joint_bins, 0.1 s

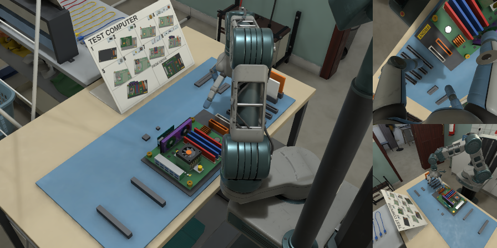R joints -58 107 23 95 -1 62 -48, 416 -164 154, 1 0 -100, 100 0 1, 80, tips 0 -50 157, 123 0 138, 0 50 157, -124 0 138. Torso joints 579. Base. Camera -167 724 1070, 46 -52 -72, -75 -66 1

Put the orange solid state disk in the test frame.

142 126 134 118 128 132 117 128 128 128 128 128 128 128 128 128 128 128 128 128 128 128 128 128
